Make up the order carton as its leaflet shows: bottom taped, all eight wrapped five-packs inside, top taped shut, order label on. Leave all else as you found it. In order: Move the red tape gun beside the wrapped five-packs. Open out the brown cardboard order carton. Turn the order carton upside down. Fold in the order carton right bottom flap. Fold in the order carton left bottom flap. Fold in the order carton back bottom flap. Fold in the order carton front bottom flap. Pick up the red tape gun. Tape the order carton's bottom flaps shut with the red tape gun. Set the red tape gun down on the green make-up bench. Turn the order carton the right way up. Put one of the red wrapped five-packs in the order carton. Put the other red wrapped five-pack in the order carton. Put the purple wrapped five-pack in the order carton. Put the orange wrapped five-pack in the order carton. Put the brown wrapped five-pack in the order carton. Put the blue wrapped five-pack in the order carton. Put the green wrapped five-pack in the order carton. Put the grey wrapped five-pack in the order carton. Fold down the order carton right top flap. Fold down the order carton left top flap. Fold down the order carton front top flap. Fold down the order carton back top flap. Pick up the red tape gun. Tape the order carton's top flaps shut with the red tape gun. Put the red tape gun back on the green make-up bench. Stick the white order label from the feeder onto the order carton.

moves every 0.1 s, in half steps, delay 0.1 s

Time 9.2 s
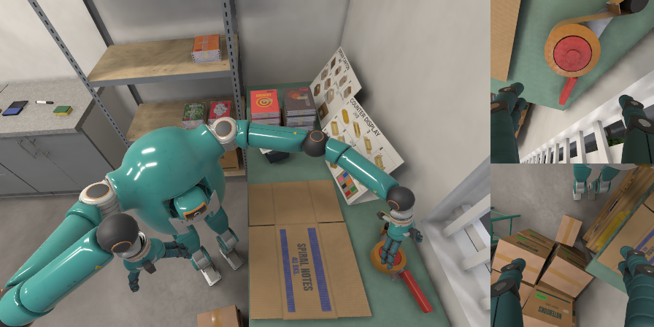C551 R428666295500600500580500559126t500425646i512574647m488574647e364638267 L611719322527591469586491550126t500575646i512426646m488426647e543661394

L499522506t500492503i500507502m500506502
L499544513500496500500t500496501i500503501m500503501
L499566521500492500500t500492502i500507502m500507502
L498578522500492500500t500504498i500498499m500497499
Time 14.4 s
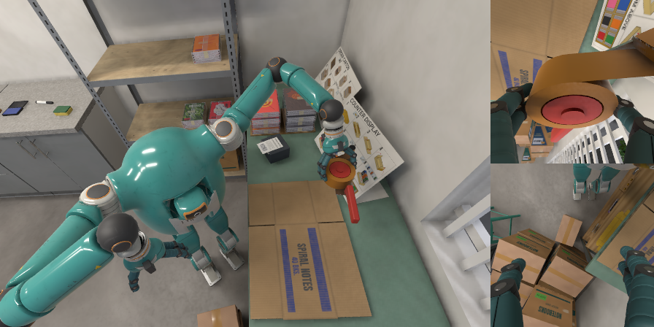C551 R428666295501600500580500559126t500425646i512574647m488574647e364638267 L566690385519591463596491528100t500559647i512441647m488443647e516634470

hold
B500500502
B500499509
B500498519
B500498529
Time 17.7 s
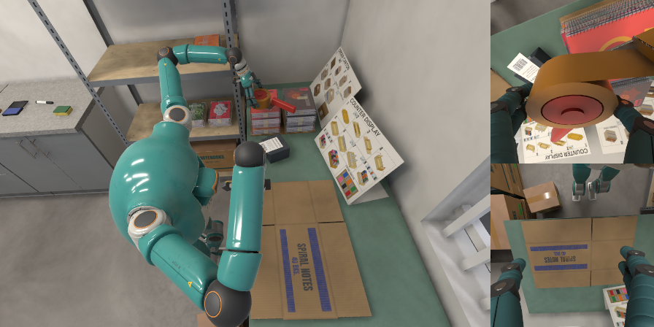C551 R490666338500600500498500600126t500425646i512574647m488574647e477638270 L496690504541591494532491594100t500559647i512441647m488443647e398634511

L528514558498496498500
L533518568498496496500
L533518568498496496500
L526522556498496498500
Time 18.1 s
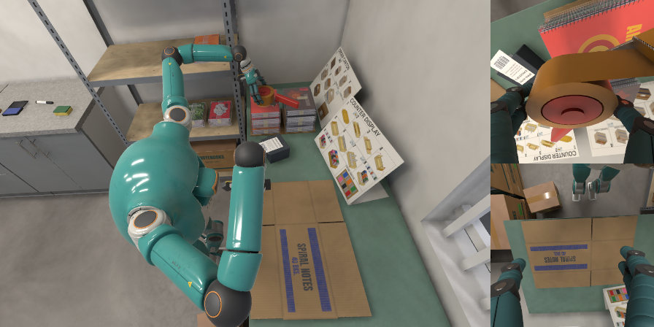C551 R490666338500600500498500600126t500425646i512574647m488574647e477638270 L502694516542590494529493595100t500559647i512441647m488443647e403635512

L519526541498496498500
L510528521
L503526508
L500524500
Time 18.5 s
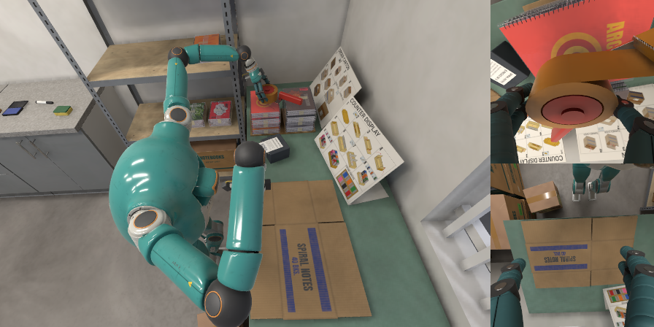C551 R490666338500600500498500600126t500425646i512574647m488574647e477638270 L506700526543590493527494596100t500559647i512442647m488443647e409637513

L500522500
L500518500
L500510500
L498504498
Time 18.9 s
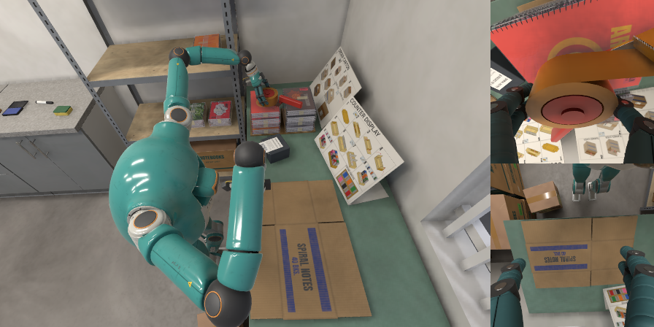C551 R490666338500600500498500600126t500425646i512574647m488574647e477638270 L506705526543590494527494596100t500559647i512442647m488443647e410637513

hold
hold
L500496500
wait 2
L500500500t500474500i500527500
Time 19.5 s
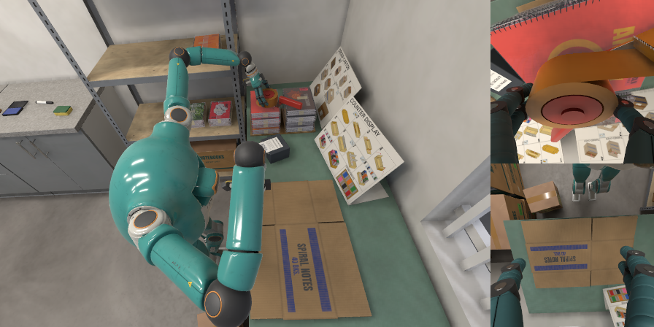C551 R490666338500600500498500600126t500425646i512574647m488574647e477638270 L506706526543590494527494596100t500559647i512442647m488443647e410637513

L500502500
L500506500
L500506500
L498506500
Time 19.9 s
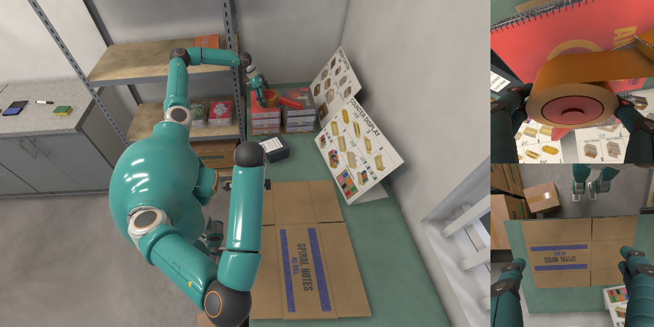C551 R490666338500600500498500600126t500425646i512574647m488574647e477638270 L506707526543590494527493596100t500559646i512442647m488443647e410638513

L498496500
hold
hold
hold
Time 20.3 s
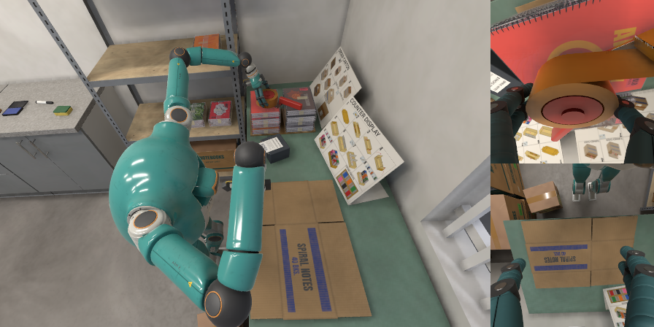C551 R490666338500600500498500600126t500425646i512574647m488574647e477638270 L506707526543590494527493596100t500559646i512442647m488443647e410637513

hold
L500498498
L500500498t500485501i500515501m500513501
Lt500499500i500501500m500501500
Lt500501500i500499500m500499500
Lt500502500i500497500m500497500
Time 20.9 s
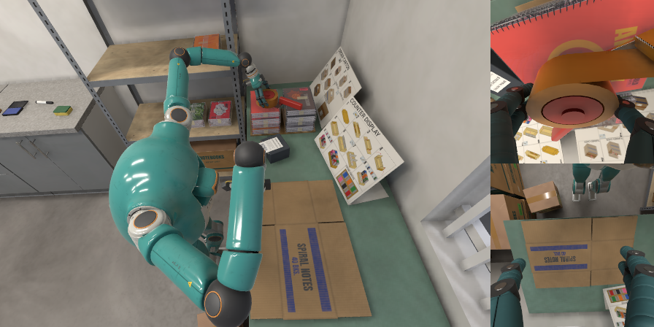C551 R490666338500600500498500600126t500425646i512574647m488574647e477638270 L506707525543590494527493596103t500561646i512440647m488441647e410637513

Lt500503500i500497500m500497500
Lt500506500i500493500m500493500
Lt500510501i500488500m500490501
Li500490500m500490500
Li500494500m500492500
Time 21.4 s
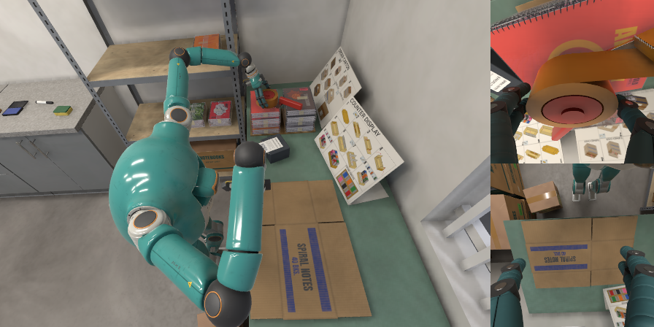C551 R490666338500600500498500600126t500425646i512574647m488574647e477638270 L506707525543590494527494596117t500567646i512433647m488434647e410637513

Lt500504499m500496499
hold
hold
hold
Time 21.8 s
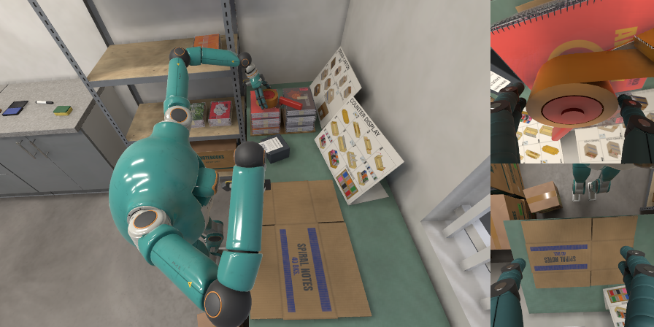C551 R490666338500600500498500600126t500425646i512574647m488574647e477638270 L506707525543590494527494596126t500574646i512426647m488427647e410637513

L500498500
L500490500
L500474500
L500452496
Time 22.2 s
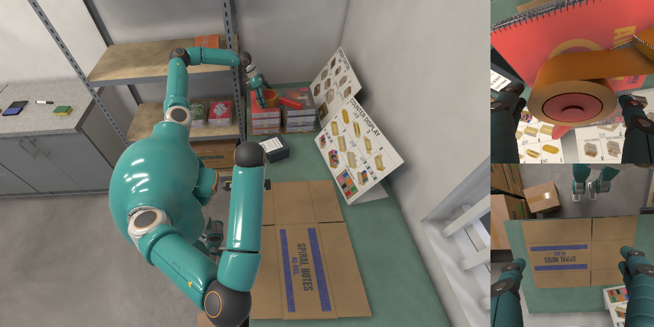C551 R490666338500600500498500600126t500425646i512574647m488574647e477638270 L506705525543590494527494596126t500575645i512426647m488426647e410637513

L501424488502502500500
L506420472506516502500
L510444445512536503500
L515470425518552503500
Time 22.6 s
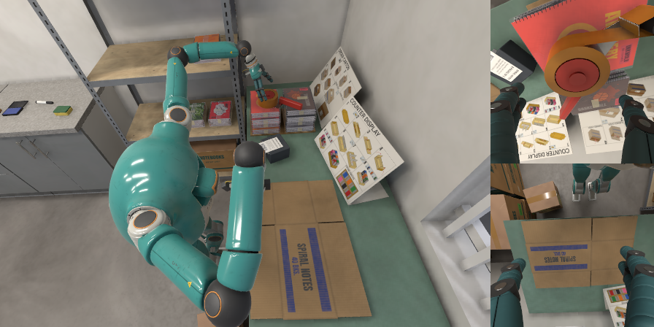C551 R490666338500600500498500600126t500425646i512574647m488574647e477638270 L507690519542591493539490591126t500575645i512426647m488426647e410636513

L518482415520558503500
L517488407518558503500
L519496400518556503500
L521502396516552503500
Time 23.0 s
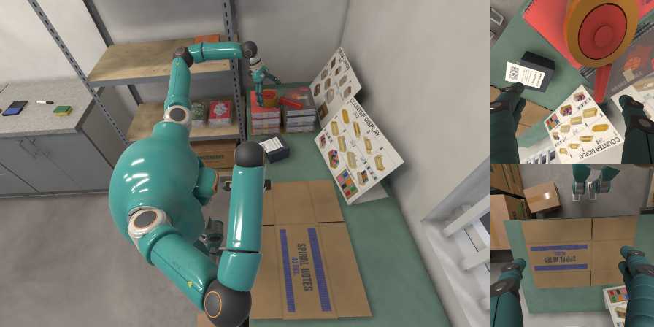C551 R490666338500600500498500600126t500425646i512574647m488574647e477638270 L511687502536593489570480568126t500575645i512426647m488426647e414637513

L521506394516548503500
L517508407514540503500
L513506433508528501500
L507504461504516500500
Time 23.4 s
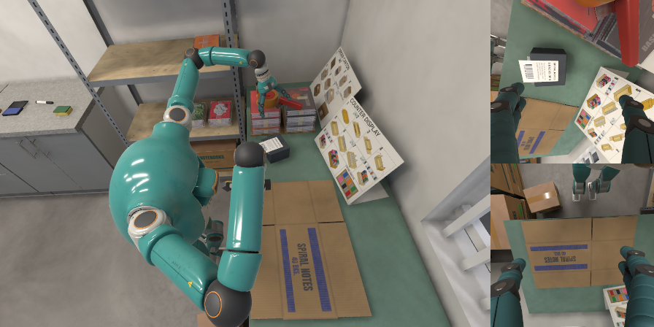C551 R490666338500600500498500600126t500425646i512574647m488574647e477638270 L515688481530595489589476539126t500575645i512426647m488426647e426639513

L503502484502506500500
hold
hold
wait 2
L498500502
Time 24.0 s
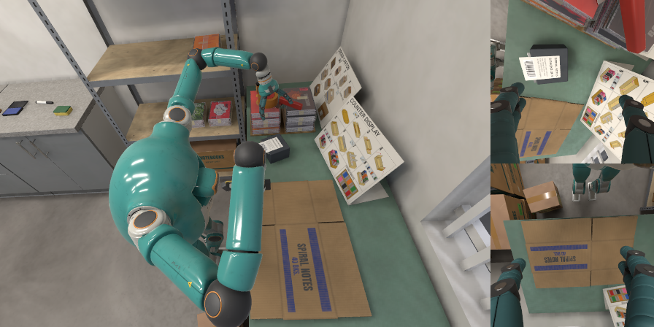C551 R490666338500600500498500600126t500425646i512574647m488574647e477638270 L516689477530595489591476534126t500575645i512426647m488426647e430640513

hold
hold
hold
Rt500507500i500493500m500493500 L503508490502510500500t500495500i500505500m500505500
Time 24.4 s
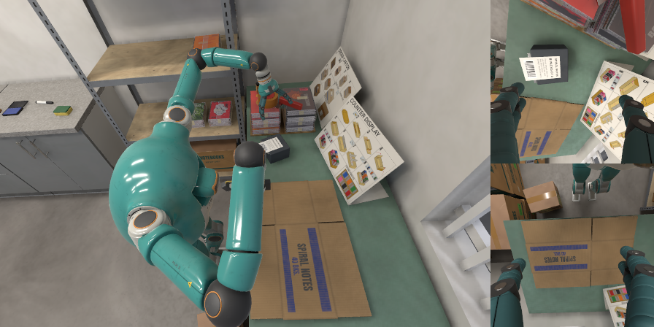C551 R490666338500600500498500600126t500425646i512574647m488574647e477638270 L515689478530595489591476535126t500575645i512426647m488426647e430640513

Rt500512500i500488500m500488500 L506518477504522500500
Rt500511500i500489500m500489500 L509534461508540501500t500495500m500505500e532506494
Rt500509499i500490499m500490499 L514544447512554501500t500496500i500503500m500504500e546508493
Rt500507500i500489500m500489500 L518548439514562501500t500496500i500504500m500505500
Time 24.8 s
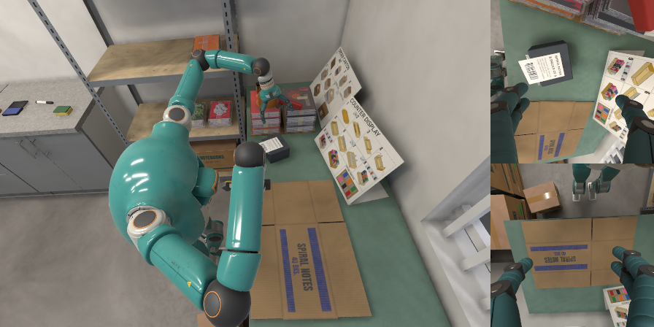C551 R490666338500600500498500600109t500436646i512562647m488562647e476638270 L517694472527595486596475513121t500570646i512432647m488432647e433641512

Rt500506500i500489500m500489500 L516554437512564501500
Rt500506500i500488500m500488500 L518546437510564499500t500497500i500503500m500504500
Rt500506500i500489500m500489500 L516550437510562499500t500497500i500503500m500504500
Rt500507500i500490500m500490500 L516552437508562499500m500504500
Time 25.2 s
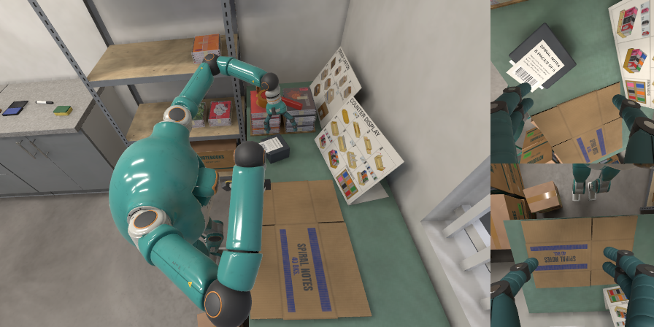C551 R490666338500600500498500600088t500444646i512549647m488549647e477638270 L520705458518597484591477465112t500565646i512436647m488437647e446646509

Rt500508500i500495500m500495500 L516550437506564498500t500497500i500503500m500504500
Rt500509500i500497500m500497500 L516550437506564498500t500497500i500503500m500504500e556526470
Rt500505500i500500499m500500499 L516550437506564498500t500497500m500504500e558526466
Rt500503500i500493500m500493500 L518550437504564496500t500497500i500503500m500504500e555530462
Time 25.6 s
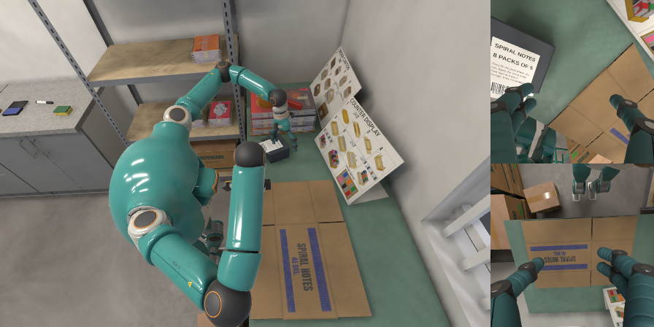C551 R490666338500600500498500600072t500453646i512542647m488542647e477638270 L523716444511598482563479426104t500561646i512439647m488442647e459652503

Rt500500499i500499500m500499500 L516552437502564496500t500497500m500504500
Rt500503499 L516546439500564496500t500497500i500503500m500504500
Rt500506500i500497500m500497500 L514550441500560498500t500497500i500503500m500505500
Rt500503500i500501500m500501500 L513536455500546498500t500497500m500505500
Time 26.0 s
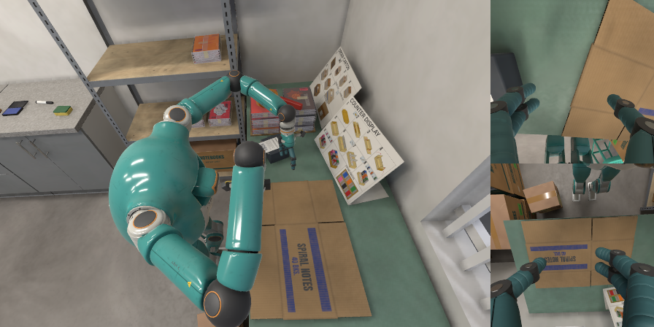C551 R490666338500600500498500600068t500456645i512540647m488540647e476638270 L527727430503598479521479405097t500558646i512442647m488446647e471659495

L508522471500530498500t500497500i500503500m500505500
L503510486500514498500t500497500i500503500m500505500
L500504496500504498500t500497500m500505500
Lt500497500i500503500m500505500
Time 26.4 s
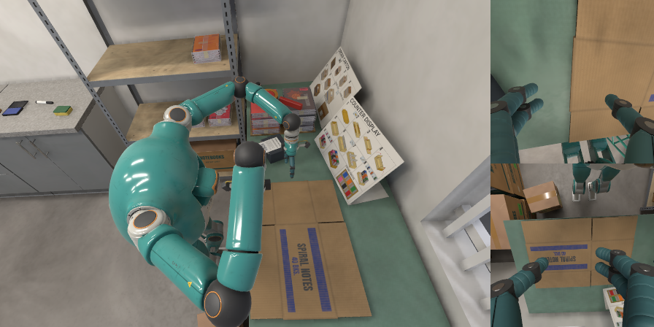C551 R490666338500600500498500600065t500458645i512540647m488540647e476638270 L528732425500598479502479402088t500554646i512446647m488453647e476664489

Lt500497500i500503500m500505500
Lt500496500i500503500m500505500
Li500503500m500505500
R502502502 Lt500496500i500504500m500505500
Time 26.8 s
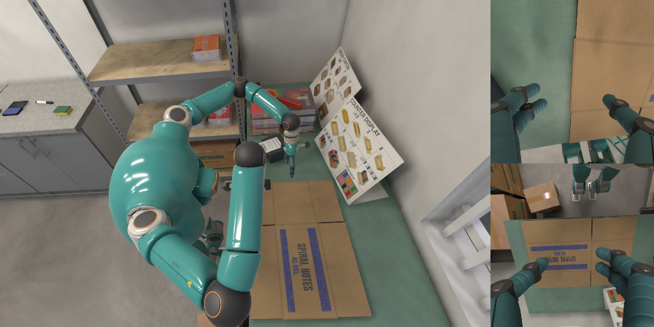C551 R490666338500600500498500600065t500458645i512540647m488540647e476638270 L528732425500598479502479402081t500551646i512448647m488458647e476664489

R506504504504502500500 Lt500497500m500505500
R512506505508506499500 Lt500496500i500504500m500505500
R519510507510510499500 Li500504500m500505500
R525514510512512497500 Lt500497500i500504500m500505500
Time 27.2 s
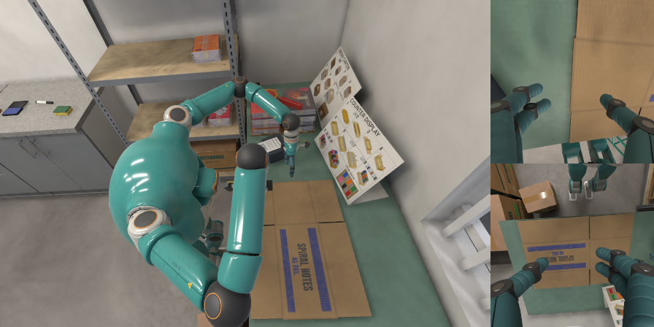C551 R492667339501600504501496600066t500458645i512540647m488540647e476639270 L528732425500598479502479402073t500547646i512452647m488463647e476664489

R531516514516514497500 Lt500497500i500504500m500505500
R539518513518516497500e493514484 Lt500497500i500504500m500505500
R547522513520518495500e491516483 Lt500496500i500504500m500505500
R555524510522522492500e491520481 Lt500495500i500504500m500505500
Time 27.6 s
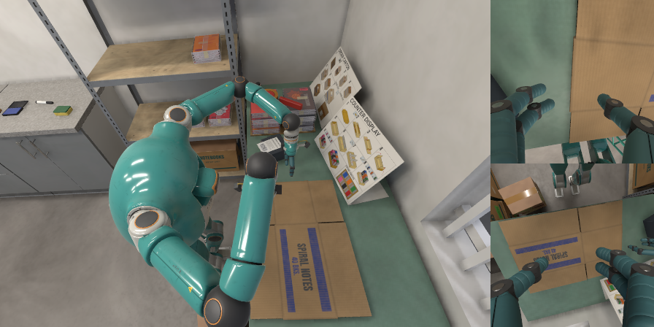C551 R499671342504599516511484598066t500458645i512540647m488540647e476642267 L528732425500598479502479402064t500544646i512457647m488468647e476664489

R563524508525524490500e488524479 Li500505500m500505500
R570528503525526490500e486528477 Lt500495500i500505500m500505500
R578528496525528488500e482526475 Lt500495500i500505500m500505500
R584530490525528486500e480526475 Lt500495500i500505500m500505500
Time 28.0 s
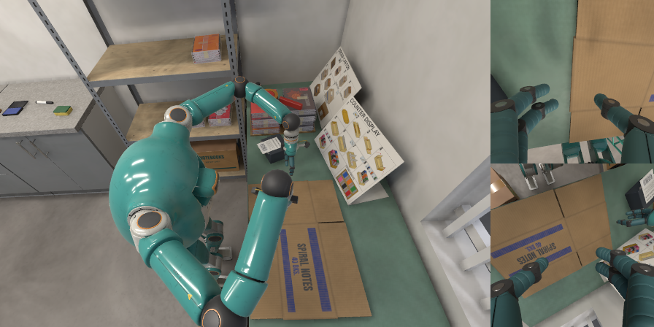C551 R516677344516593533529463588066t500458645i512540647m488540647e473648262 L528731425500598479502479402052t500538646i512462647m488475647e476664489

R589534480527530482500e478530473 Lt500495500i500505500m500505500
R594534469525532478500e476530472 Lt500495500i500506500m500505500
R597538455523532478500e474530472 Lt500494500i500506500m500505500
R596536445522532474500e470528472 Lt500494500i500506500m500505500
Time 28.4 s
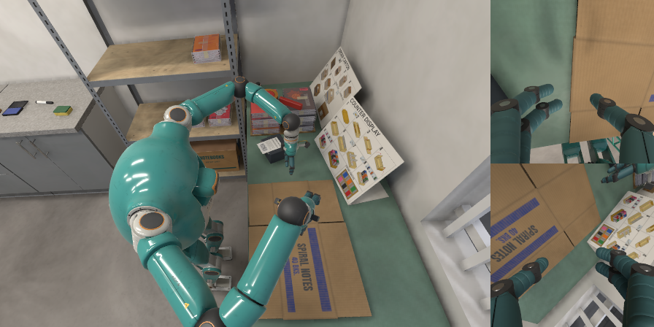C551 R534684339534584543540446574066t500458645i512540647m488540647e469653258 L528732425500598479502479402042t500533646i512467647m488480647e476664489

R593536431520532473500e466526470 Lt500494500i500506500m500505500
R586540418516530471500e464526470 Lt500494500i500506500m500505500
R580540406512526467500e464526472 Lt500494500i500506500m500505500
R569536399510524465500e458522473 Lt500494500i500506500m500506500
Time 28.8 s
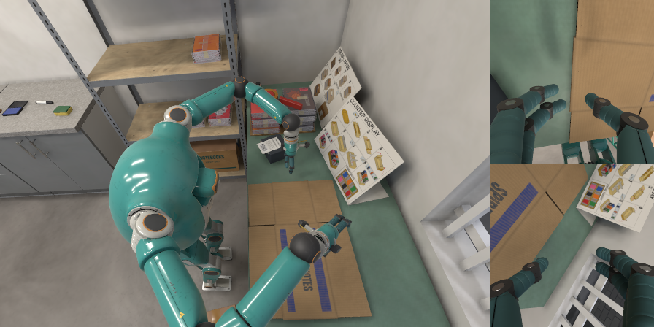C551 R557692320563565542541426554066t500458645i512540647m488540647e461660251 L528732425500598479502479402028t500525646i512475647m488486647e476664489

R557538394506520466500e458520475 Lt500494500i500506500m500506500
R544534391499514462500e458516475 Lt500494500i500506500m500506500
R530532392493508460500e458516477 Lt500494500i500506500m500506500
R517520397485502457500e458514479 Lt500494500i500506500m500505500
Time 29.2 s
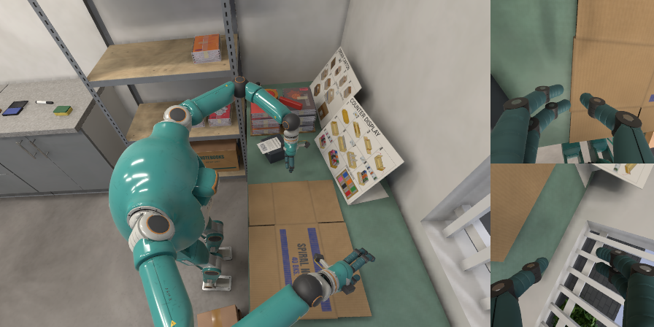C551 R567700297582545535525417550066t500458645i512540647m488540647e452664245 L528732425500598479502479402014t500518646i512482647m488492647e476664489

R507502403470492450500 Lt500494500i500506500
R498502416454484449500 Lt500494499i500507499
R493496428444478452500 Lt500494499i500507499
R484502441439476456500e471514490 Lt500494500i500506500
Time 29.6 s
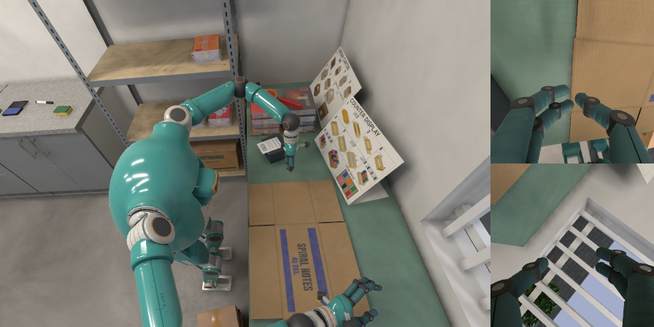C551 R568700280591525533494429570066t500458645i512540647m488540647e445666242 L528732425500598479502479402003t500512646i512488647m488495647e476664489

R471512452437472462500e469520490 Li500505500
R461524465435468467500e469518490 Lt500496500i500505500
R459524487433462467500e479514493 Lt500496498i500504498m500504498
R466512523433452463500e494516498 Lt500488494i500510496m500510495
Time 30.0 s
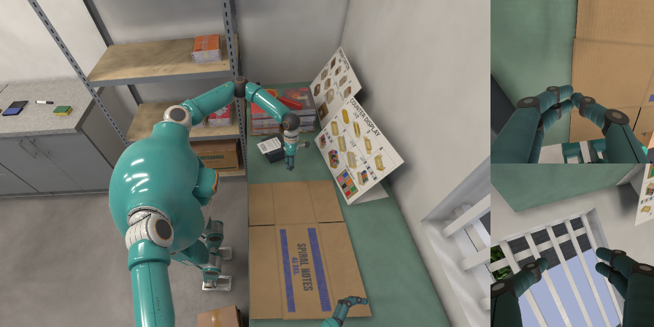C551 R561704271588518544461474588066t500458645i512540647m488540647e439669240 L528732425500598479502479402000t500506646i512494647m488495647e476664489

R474492554433444457500e508518503 Lt500481488i500515492m500516491
R477496572432440453500e521522509 Lt500481489m500515492
R475498570434440451500e523520510 Lt500489494i500508496m500510495
R468512560437442454500e523518510 Lt500497498i500502499m500504498
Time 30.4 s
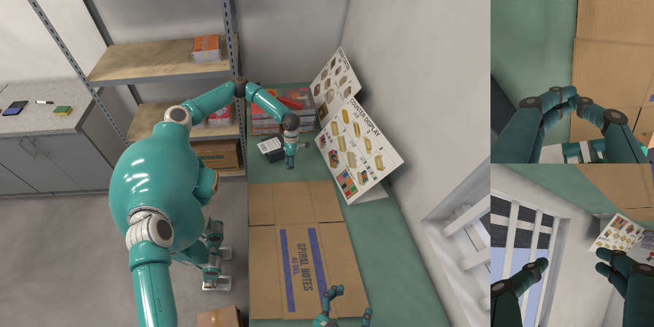C551 R553703285567520571428541556066t500458645i512540647m488540647e441674241 L528731425500598479502479402000t500502643i512498645m488498645e476664489

R465526549441444458500e523518510 Lt500502501i500498501m500499501
R467532536443444460500e525518510 Li500498501
R468536524445446464500e525516512
R469540514448448470500e523514512
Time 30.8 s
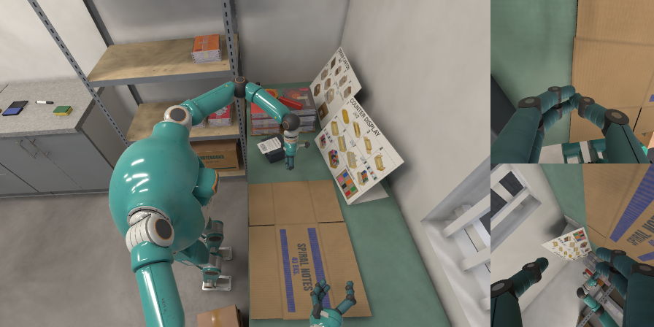C551 R545711293543537582434576500066t500458645i512540647m488540647e446678244 L528732425500598479502479402000t500505644i512496646m488497646e476664489

R470538504452452471500e519512511
R472550496454454477500e521514511
R477540488458456479500e521512513
R479538483461458483500e519510513
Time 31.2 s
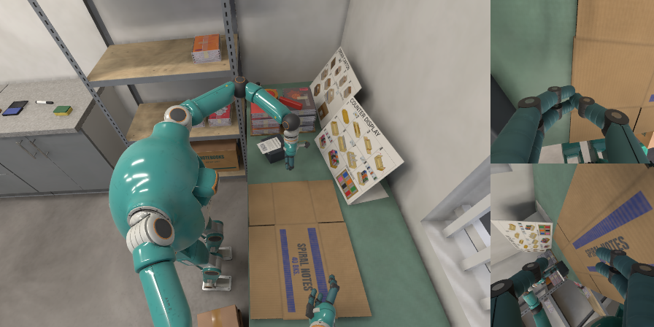C551 R539719293526556579455579459066t500458645i512540647m488540647e449680245 L528732425500598479502479402000t500505644i512496646m488497646e476664489

R480534479465462486500e517508511
R482532477469466490500e517506509
R484528475471470492500e515506509
R486522475473472494500e513506509 Li500501500
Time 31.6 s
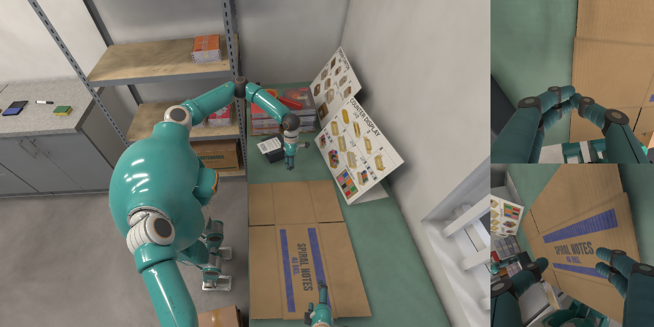C551 R535727288512573568478568430066t500458645i512540647m488540647e453682248 L528732425500598479502479402000t500505644i512496646m488497646e476664489

R488518477478474496500e513504509
R490520479480478497500e511506507
R493514480484482497500e508504505 Lm500501499
R493510482486486499500e506502506
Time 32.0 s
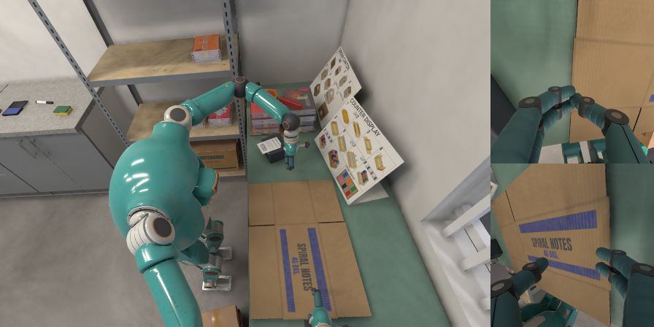C551 R532731282503583556494556418066t500458645i512540647m488540647e455683249 L528732425500598479502479402000t500505644i512496646m488497646e476664489

R495506486490490501500e506500504
R495504490492492501500e504502504
R498506494
R500500496498498500500
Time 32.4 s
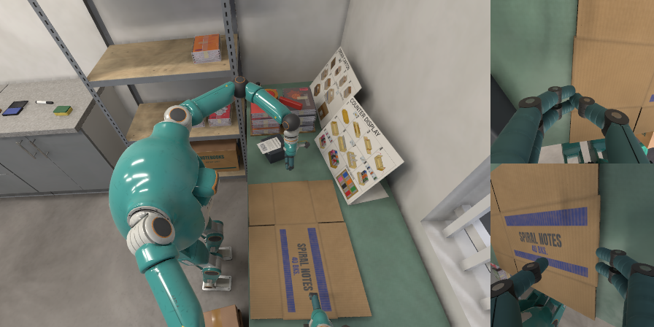C551 R531733280499586550501550414066t500458645i512540647m488540647e457684250 L528732425500598479502479402000t500505644i512496646m488497646e476664489

hold
hold
hold
R500504502 L500512500494500500500
R498512502 L500526502488500499500
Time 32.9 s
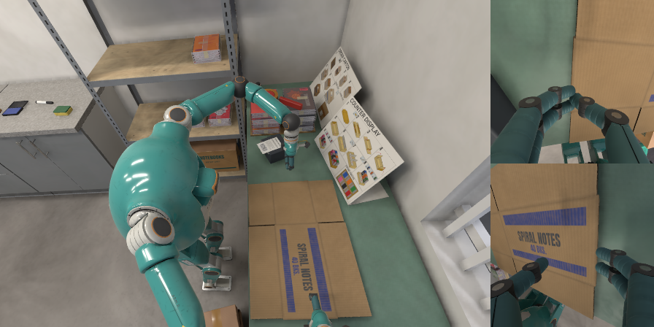C551 R531733279499587550501550413066t500458645i512540647m488540647e457684251 L528732425500598478502478402000t500505644i512496646m488497646e476665489

R496524504 L498546504478500500500
R498530504 L498560502468500498500
R498532504500500498500 L498568502466500498500
R498532502 L498562502470498498500t500499500m500502500
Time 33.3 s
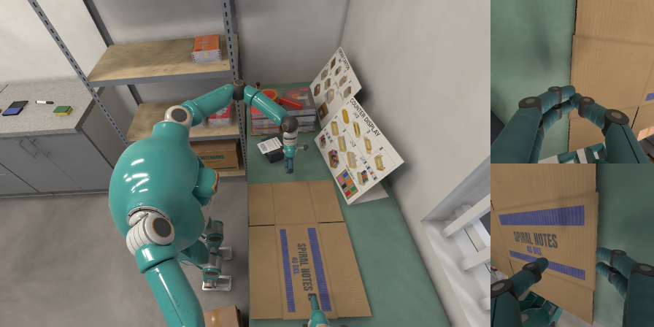C551 R531738280499587550501550413066t500458645i512540647m488540647e456687251 L528743425501592460502460408000t500505644i512496646m488497646e471675494

R498530502 L498548500482498499500
R500528500 L500532500492500501500
R500520500 L502520500m500502499
R500514500 L500514500
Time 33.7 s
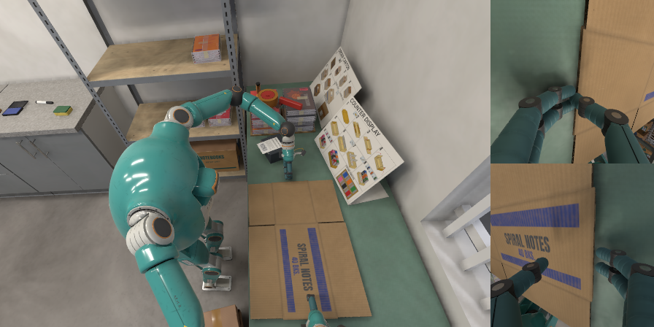C551 R530744280500587550502550413066t500458645i512540647m488540647e456689252 L528751425501587450502450413000t500505645i512496646m488497647e469680495

Lm500501499
Lt500499499
Li500499500
hold
hold
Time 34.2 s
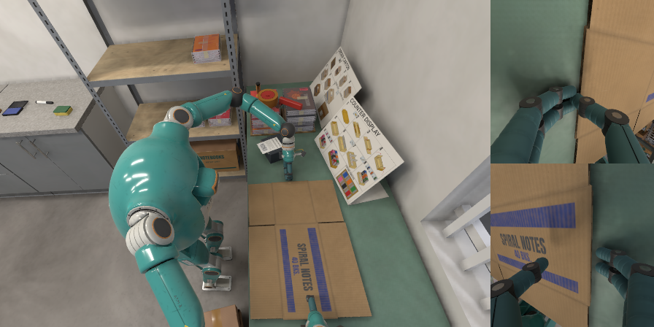C551 R530746280500587550501550413066t500458645i512540647m488540647e456689252 L528753425501586450502450414000t500506644i512497645m488498645e468681495

R500500500
R500502500 Lm500499500
hold
R500504500
hold
R502504500
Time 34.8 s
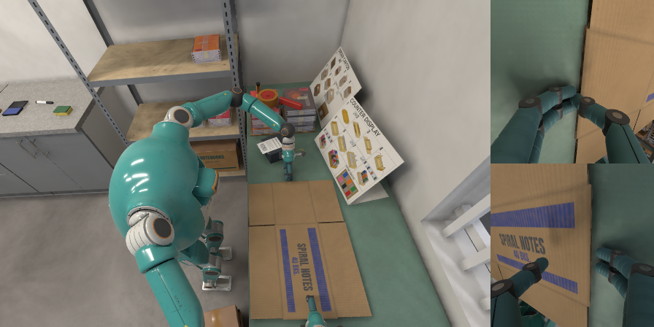C551 R530746280500587550501550413065t500458645i512540647m488540646e456690252 L528753425501586450502450414000t500505644i512497645m488498645e469681495

Ri500501500m500501500 Lt500499500
hold
Ri500502500m500502500
hold
Rm500503500
R500500502i500503500
R500496502 L498506500502500500500
R500494506500498502500m500503501 L498506498
R501492514i500501500m500501500 L498508496t500500499m500499501
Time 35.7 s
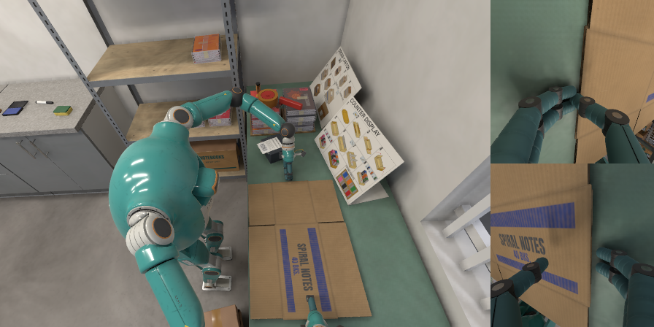C551 R530746281500587550501550413066t500458645i512541646m488541646e456690252 L528753425502587450502450413000t500506645i512497645m488498645e468681495

R501496520i500499500m500499500
R501498520 L498510494
R500500522 L497510492
R500500522 L497510492m500498501
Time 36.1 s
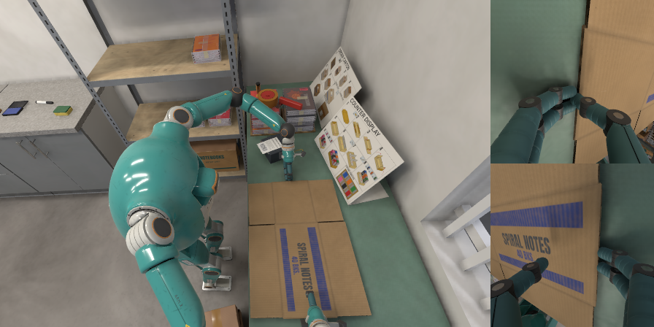C551 R530745284498587550502550413068t500458645i512542646m488542646e457689252 L528753424502587450502450413000t500506644i512498645m488499645e469681494

R502500526502500500500i500496500m500496500 L497512490
R502500528 L499512486t500493497i500505498m500504498
R502488524i500491501m500491501 L498514478496500502500t500485491i500512494m500511494
R501474516i500488501m500488501 L498514470490500501500t500483489i500516492m500515492
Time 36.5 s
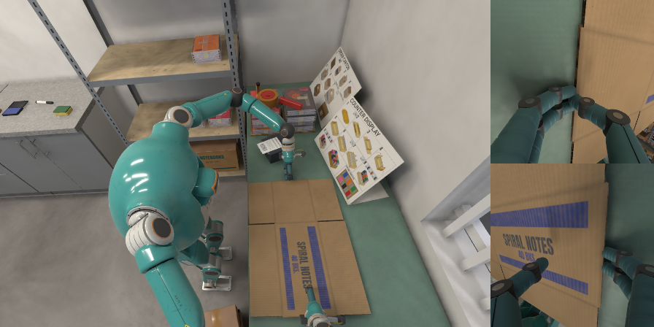C551 R530745287499587548501548413074t500458645i512549646m488549646e456689252 L528753424502587451502451413000t500503642i512497645m488498645e469681494

R503462508i500485501m500485501 L497514464486500501500t500487492i500514493m500517492
R502458502i500482500m500482500 L497512456484502501500t500490495i500510495m500514495
R502458500i500480500m500480500 L496512450484502501500t500494498i500507497m500511497
R502460500i500478499m500478499 L496512450484500499500t500497500i500504499m500509498e507518487
